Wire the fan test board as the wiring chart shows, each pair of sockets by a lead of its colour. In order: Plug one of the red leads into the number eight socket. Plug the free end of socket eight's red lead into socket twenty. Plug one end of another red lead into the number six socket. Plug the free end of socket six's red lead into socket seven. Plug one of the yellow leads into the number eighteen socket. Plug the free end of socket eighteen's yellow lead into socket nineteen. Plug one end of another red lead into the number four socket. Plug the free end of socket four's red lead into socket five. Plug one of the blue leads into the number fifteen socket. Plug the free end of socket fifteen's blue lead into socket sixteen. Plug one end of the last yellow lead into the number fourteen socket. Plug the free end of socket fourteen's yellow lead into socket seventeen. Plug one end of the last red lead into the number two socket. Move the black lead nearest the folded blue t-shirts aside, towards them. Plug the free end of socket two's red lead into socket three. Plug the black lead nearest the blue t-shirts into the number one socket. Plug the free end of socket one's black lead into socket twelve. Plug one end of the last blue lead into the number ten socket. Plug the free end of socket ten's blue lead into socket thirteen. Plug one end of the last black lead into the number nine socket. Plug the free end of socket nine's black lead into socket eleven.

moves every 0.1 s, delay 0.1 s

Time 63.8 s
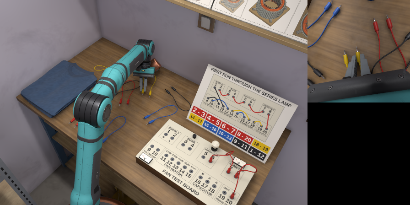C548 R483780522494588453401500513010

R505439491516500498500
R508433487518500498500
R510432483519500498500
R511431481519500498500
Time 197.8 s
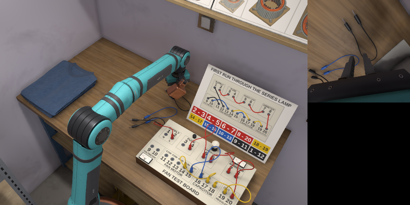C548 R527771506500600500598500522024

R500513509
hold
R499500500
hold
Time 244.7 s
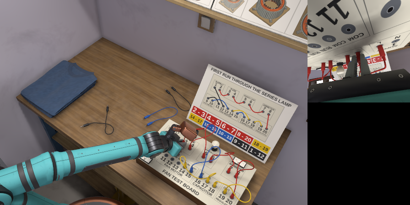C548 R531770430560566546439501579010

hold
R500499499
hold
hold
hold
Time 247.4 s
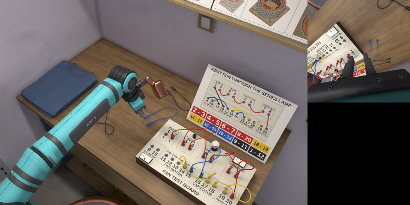C548 R481733443520597511447501585026

R429517524491503517500
R429518524491503517500
R429519523491503518500
R430520524491502518500
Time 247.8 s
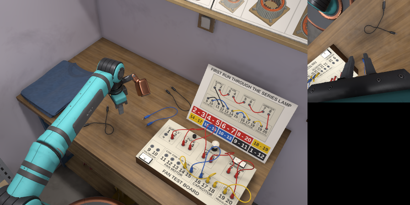C548 R458739451502600500450501587026

R430522523491502518500
R432526522491503517500
R434531521491503517500
R440539520491503518500
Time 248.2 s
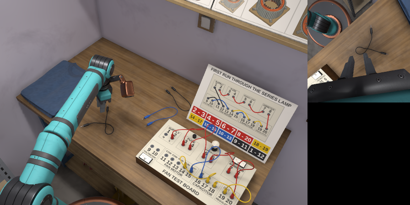C548 R433748460481598489454501589026

R446546517492503518500
R457552513492503517500
R467555509493503516500
R476551506494502513500
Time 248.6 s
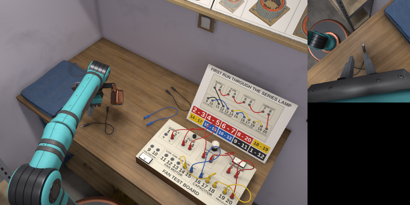C548 R418764466463591481456501590026

R483544504496502510500
R490530502
hold
R498505500
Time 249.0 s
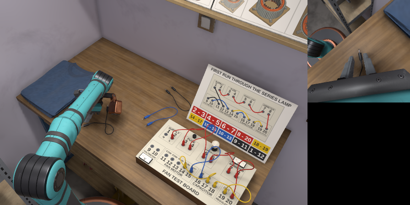C548 R414776467455587478458500591026

hold
hold
hold
R500509499
R499517499
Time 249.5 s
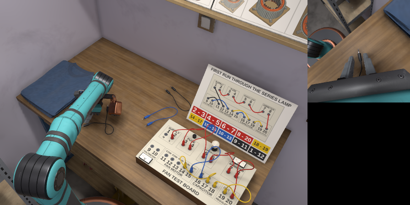C548 R414777467455587479458500591026

R499522499500501500500
R499520499
R500517499
R500514499
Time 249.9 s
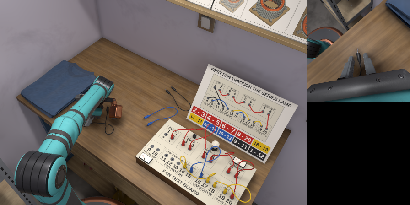C548 R413784467455587479458500591026

hold
R500504499
hold
R500500499
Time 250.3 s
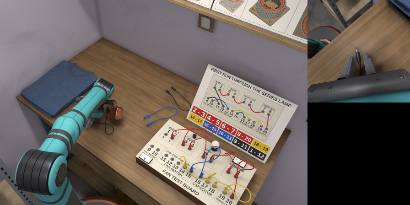C548 R413786467455587479459500591026

R500499499500500500474
hold
hold
hold
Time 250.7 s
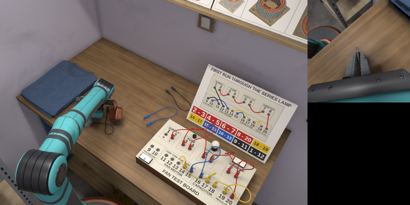C548 R414786467455587479459500591010

R500493499
R500483500501500499500
R500470500502500496500
R500458499504500492500
R497447498506500488500
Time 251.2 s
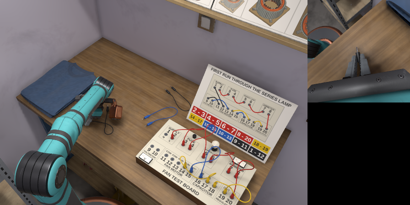C548 R414780467457588480459500591010

R494439496507500486500
R490434494508500484500
R487432493508500484500
R485432491508500483500
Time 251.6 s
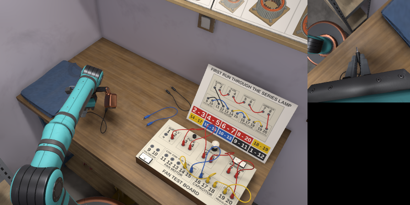C548 R412761466472595487459500591010

R483432491508500483500
R483434491508500484500
R484438492508500485500
R488452493506500489500
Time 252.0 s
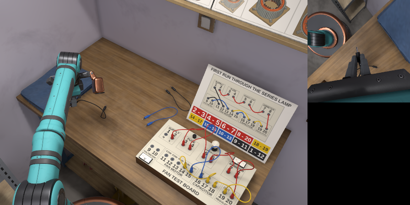C548 R406738464492600496459500591010

R492471495
R497488497501500497500
hold
R500499499
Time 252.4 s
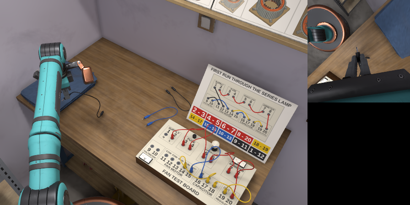C548 R404729462500600500459500591010

hold
hold
hold
hold
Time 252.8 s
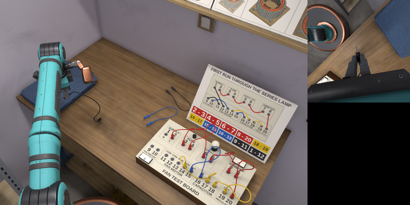C548 R404729462500600500459500591010

hold
R501480499501499498500
R502460500503498495500
R505442500504497492500
